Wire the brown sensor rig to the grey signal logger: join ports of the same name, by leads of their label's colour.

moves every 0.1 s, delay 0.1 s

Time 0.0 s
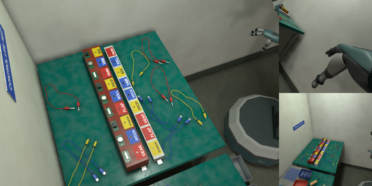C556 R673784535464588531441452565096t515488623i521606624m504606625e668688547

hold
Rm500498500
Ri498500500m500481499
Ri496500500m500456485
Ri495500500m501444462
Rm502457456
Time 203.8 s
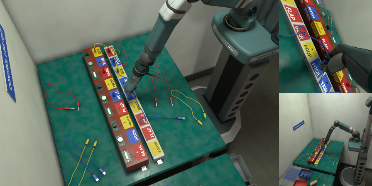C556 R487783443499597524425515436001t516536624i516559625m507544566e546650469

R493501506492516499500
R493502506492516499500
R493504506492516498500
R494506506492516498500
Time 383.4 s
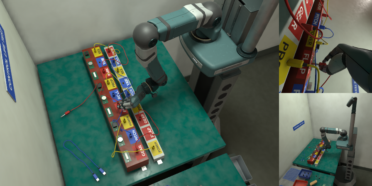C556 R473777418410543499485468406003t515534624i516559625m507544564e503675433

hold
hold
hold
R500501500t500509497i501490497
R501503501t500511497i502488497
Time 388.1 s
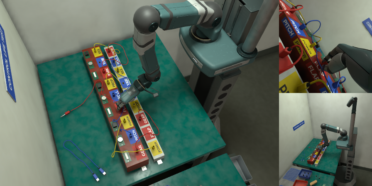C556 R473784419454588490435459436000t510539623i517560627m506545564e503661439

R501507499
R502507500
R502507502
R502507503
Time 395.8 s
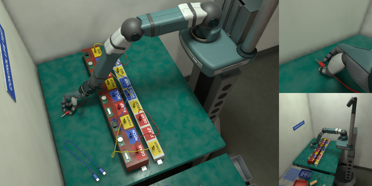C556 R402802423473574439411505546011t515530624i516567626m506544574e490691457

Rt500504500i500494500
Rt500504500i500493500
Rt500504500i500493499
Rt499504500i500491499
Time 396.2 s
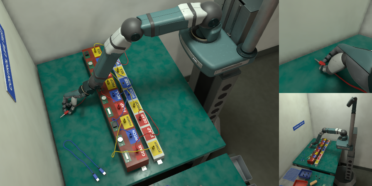C556 R402802423473574439411505546005t516534624i516563626m506544574e490691458

Rt500502499i500495498
Rt500505498i501491497m500500499
Rt501510497i502488496m500500497
Rt501511496
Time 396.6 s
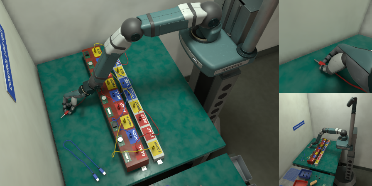C556 R402802423473574439411505546003t515534624i516560626m506544574e490691457

Rm500500497
Rm500500497
R500499499i502488496m500500497
R500496500m500500497
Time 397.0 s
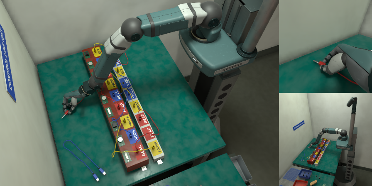C556 R402802423473574439411505546001t515536624i516560626m506544571e490691457

R500492500t502507498i501490497m500500497
R500487500t502504499i501493498m500500497
R500484500i500495498m500500497
R500489500t501504499m500500499
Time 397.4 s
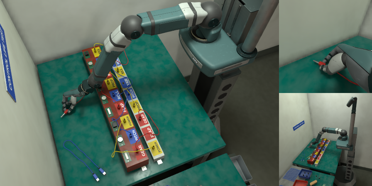C556 R402798423473574439411505546002t515535624i516560626m506544566e490687457

hold
Rm500500501
hold
hold
hold
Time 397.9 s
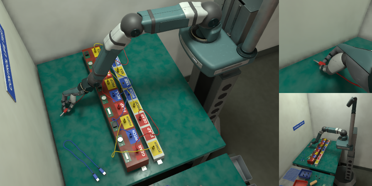C556 R402796423473574439411505546002t515535624i516560625m507544566e490685457

R506487502505496501500t501506499i501493499
R512473504510491503500m500500499
R516465505513489504500t501507498i501492498
R517465504514488504500t501508498i501491497m500501498
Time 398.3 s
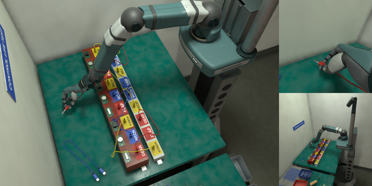C556 R405791424475578443408500540002t515535624i516560626m507544566e491677458

R518466503514488504500t501509497i501490496m500501498
R519467503513488503500t501511496i502489496
R521469502513488503500t502512496i502488496m500500498
R523470501513488504500t502513495i502486495
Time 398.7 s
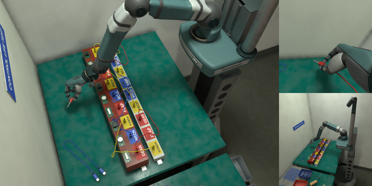C556 R414775427479588458403487520002t515536624i516559626m507545564e495660459

R524472500513488504500t502513496
R526475499513487503500
R528477498513487503500
R530479497512487503500
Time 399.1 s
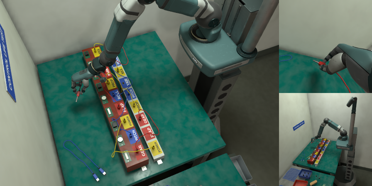C556 R425763428480594472402479498001t515536624i516559626m507545563e502645459

R531482496512487504500
R532484495512486504500
R533486493512486504500
R533488492511486504500
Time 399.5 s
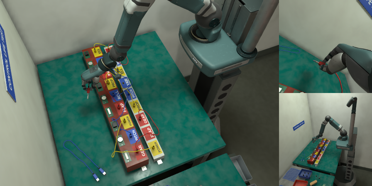C556 R437756428478596484406475477001t515536624i516559626m507545563e511634459

R533491491511486504500
R533493490510486503500t502511496i502488496
R532494489510486504500t502512496i502487496
R532496488510485504500t502513496i502486495
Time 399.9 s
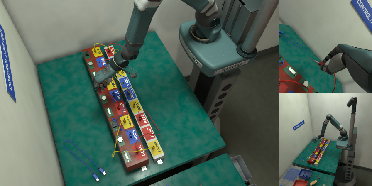C556 R453751424473596497417475450001t515536624i516559626m507545563e519627458

R531498487510485504500t501508498i501490497
R530499486509485504500t501505499i501494498
R530501485508485505500m500500501
R529502485508485505500
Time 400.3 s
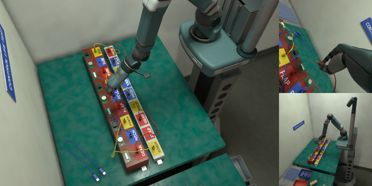C556 R466750419466594504432478430002t515535624i516560626m507545563e526623455

R528504484508485505500
R528505483508484505500m500500501
R527506483508484505500
R526507484508485505500
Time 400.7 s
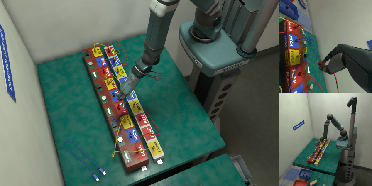C556 R478752413457590507453484413003t515535624i516560626m507545564e529622450

R525508483507484506500
R525508483507484506500
R524509483507484506500
R523510484507485507500
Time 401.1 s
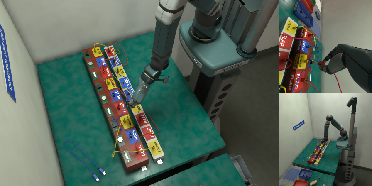C556 R487755407448585506473490404003t515535624i516560626m507545564e532624444

R522511484506485507500
R521512484506485507500
R520513484507485507500
R519514485507485508500
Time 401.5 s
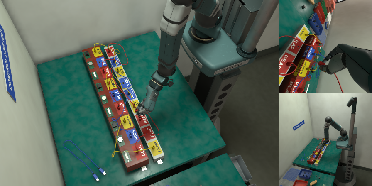C556 R496759400438579501497498400003t515535624i516560626m507545564e533628436

R518514486506485508500
R517515486506485509500
R515516487506485509500
R513518489506486509500
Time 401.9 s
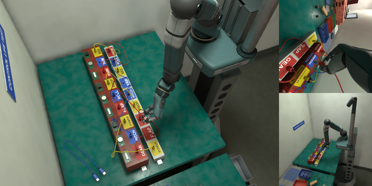C556 R504766393428569492522511403002t515535624i516560626m507545564e534635428

R512525490504490506500
R510530491502493503500
R505529495
R501524499
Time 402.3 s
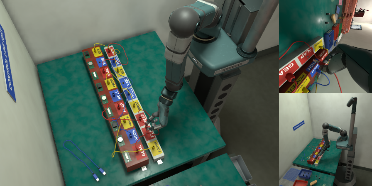C556 R508776389424563486533518407002t515535624i516560626m507545564e534646419

R500513501
hold
hold
hold
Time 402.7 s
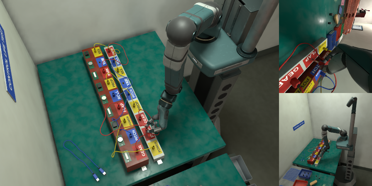C556 R508782389424563485533519408002t515535624i516560626m507545564e532653415

R500500500
hold
hold
hold
R500502500499499501500
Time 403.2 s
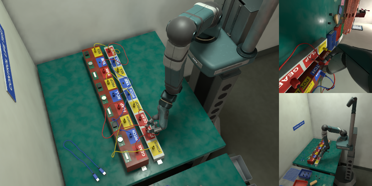C556 R508782389424563485533519408002t515535624i516560626m507545564e532653415

R499504500499499503500
R499505500
R500504500500499501500
R500504500
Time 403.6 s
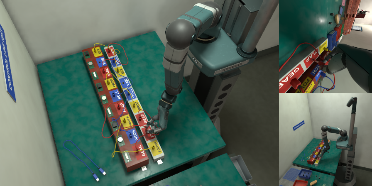C556 R508784389423561484534518408002t515535624i516560626m507545564e532655414

R500504500
Rt500505498i501492498
hold
hold
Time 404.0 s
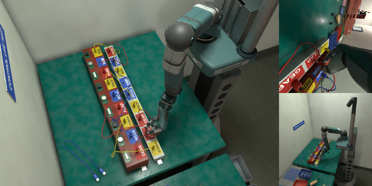C556 R508785389423561484534519408002t515535624i516560626m507545564e531657414

hold
hold
hold
hold
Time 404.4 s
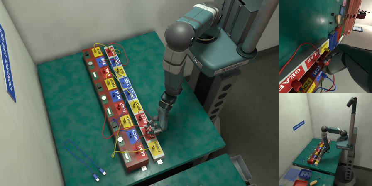C556 R508785389423561484534519408003t515534624i516559626m507545564e531657414

R500500501t501508498i502491497
R500502502t501511497i502488496
R500505502t501512497m500500499
R500506501i502488496
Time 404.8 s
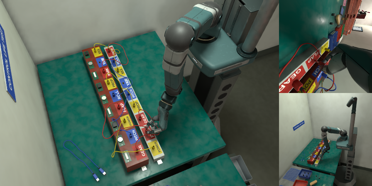C556 R508786389423561484534519408002t516535624i516559626m507545564e531657413

R500505501
R500506501t501513496i502486495
R499507501t501516495i502483494
R499507501t502519493i503480492
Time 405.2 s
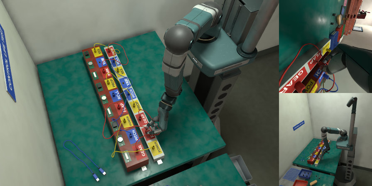C556 R508788389422561483534518408002t515535624i516559626m507545563e531659413

R500507502t502521492i504478491
R500508502t503524490i505475489
R500509502t503525489i505474488
R499509502501501499500m500500499
